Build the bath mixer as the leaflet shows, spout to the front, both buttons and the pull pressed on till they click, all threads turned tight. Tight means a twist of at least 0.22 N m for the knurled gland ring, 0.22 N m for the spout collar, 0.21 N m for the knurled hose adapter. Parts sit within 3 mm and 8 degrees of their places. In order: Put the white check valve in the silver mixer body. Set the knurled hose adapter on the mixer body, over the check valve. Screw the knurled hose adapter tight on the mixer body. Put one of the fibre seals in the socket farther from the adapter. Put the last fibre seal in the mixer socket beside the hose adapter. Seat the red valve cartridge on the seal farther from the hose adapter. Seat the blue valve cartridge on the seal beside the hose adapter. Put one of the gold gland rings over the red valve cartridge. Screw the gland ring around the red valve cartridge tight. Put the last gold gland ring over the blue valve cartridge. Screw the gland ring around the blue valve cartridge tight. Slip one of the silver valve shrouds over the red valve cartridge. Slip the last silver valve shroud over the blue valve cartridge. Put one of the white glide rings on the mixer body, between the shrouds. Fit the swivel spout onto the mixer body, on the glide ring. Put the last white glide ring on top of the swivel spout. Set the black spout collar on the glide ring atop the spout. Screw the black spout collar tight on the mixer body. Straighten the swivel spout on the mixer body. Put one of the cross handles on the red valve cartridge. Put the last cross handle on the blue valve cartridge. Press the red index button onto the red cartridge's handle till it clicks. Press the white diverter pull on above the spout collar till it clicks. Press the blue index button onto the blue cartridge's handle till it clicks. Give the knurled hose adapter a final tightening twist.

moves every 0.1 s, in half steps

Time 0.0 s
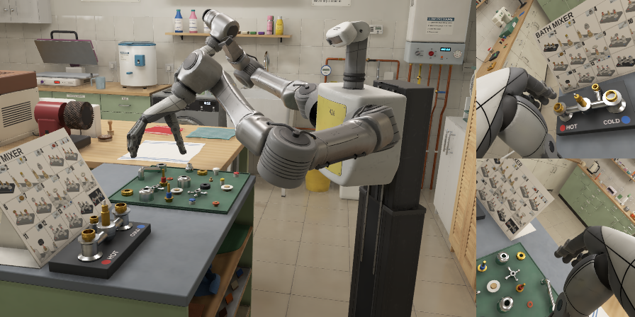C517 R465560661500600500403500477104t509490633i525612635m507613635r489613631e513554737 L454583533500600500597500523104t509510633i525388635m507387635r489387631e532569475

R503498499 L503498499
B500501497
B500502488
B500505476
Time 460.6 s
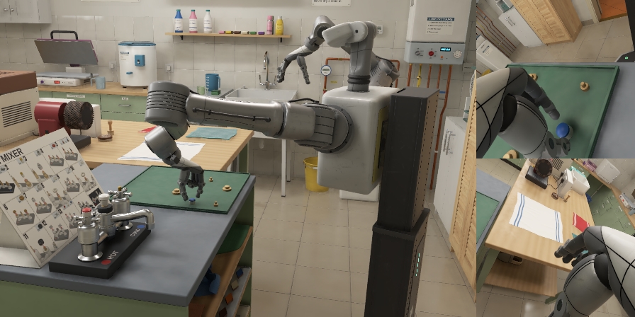C517 R558561730500600499414500551104t509490633i525612635m507613635r489613631e652554736 L465645615501600500423500436017t515473634i516426636m507453580r489457572e462554527

L501520498
L503508499
L504502498
hold
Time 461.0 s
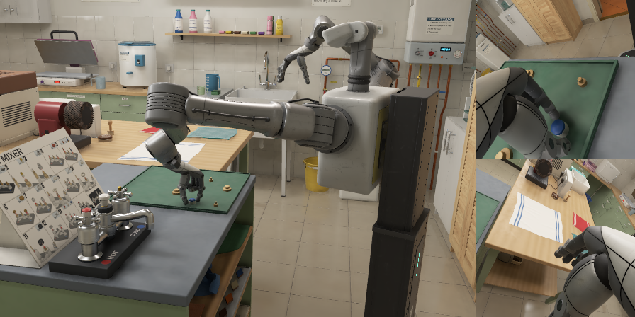C517 R558561730500600499414500551104t509490633i525612635m507613635r489613631e652554736 L466649615500600500424500435017t515473634i516426636m507453580r489457572e462554529

Lt500499500i500503500
Lt501495500i500506500
Li501507499
Lt501496500i501508499
Lt500497500i500506500
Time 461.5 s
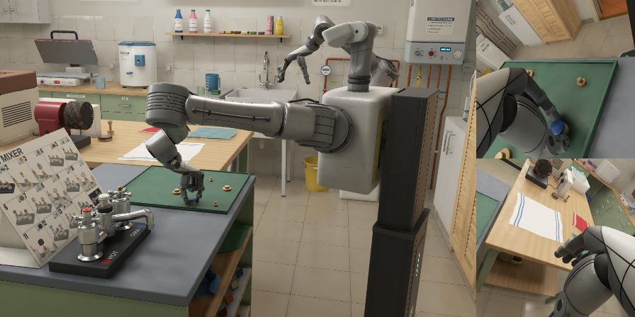C517 R558561730500600499414500551104t509490633i525612635m507613635r489613631e652554736 L466649615500600500424500435010t515468634i517432635m507453580r489457572e462554529

Lt500501500i499500500
Lt500496499i500504499m500500499r500500499
Lt500491498i501507497m500500496r500500497
L501496498t501490497i502508497
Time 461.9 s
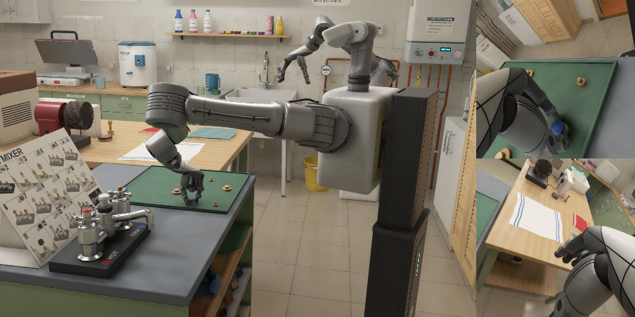C517 R558561730500600499414500551104t509490633i525612635m507613635r489613631e652554736 L466649615500600500424500435008t516468634i517434635m507453579r489457571e462554529

L501484498t501490497i502509497m500500496r500500497
L501472498t500490498i501509498m500500497r500500497
L501466498t500491498m500500497r500500497
L499468497t500491498m500500497r500500497
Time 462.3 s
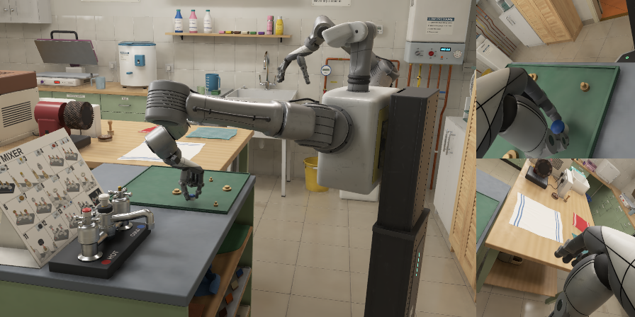C517 R558561730500600499414500551104t509490633i525612635m507613635r489613631e652554736 L466645615500600500424500436007t516467634i517434635m507453574r489457567e463552527

L499480497
Lt500491498m500500497r500499497
Lt500491498m500500497r500499497
Lt500491498m500500497r500499497
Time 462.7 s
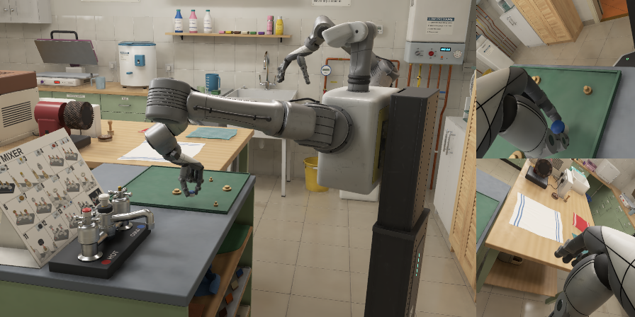C517 R558561730500600499414500551104t509490633i525612635m507613635r489613631e652554736 L465642615500600500424500435007t516467634i517434635m507453571r489456563e463551527

L502494497t500491497m500499497r500499498
L500472493500496500500t500491497
L491450483500488500500t500491497r500498499e513470475
L472446457502468501500t500491498e526460446
